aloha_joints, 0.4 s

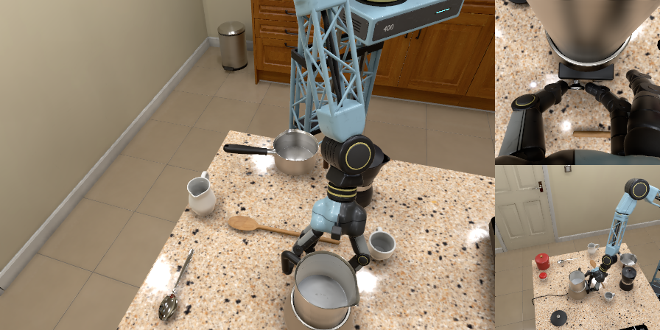R joints 66 60 26 108 41 -18 36, 598 -512 55, 39 -29 -87, -70 -71 -8, 30, tips 0 -30 176, 30 95 176, 0 24 178, -30 95 177. Torso joints 751. Camera 864 -803 786, -64 26 -72, 44 90 -6
[1.148, 1.043, 0.448, 1.884, 0.711, -0.317, 0.625, 0.20, 0.000, -0.030, 0.176, 0.030, 0.095, 0.176, 0.000, 0.024, 0.178, -0.030, 0.095, 0.177, 0.751]

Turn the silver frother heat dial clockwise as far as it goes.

[0.948, 1.016, 0.322, 1.875, 0.968, -0.465, 0.436, 0.29, 0.000, -0.037, 0.176, 0.030, 0.111, 0.168, 0.000, 0.032, 0.178, -0.030, 0.112, 0.168, 0.751]
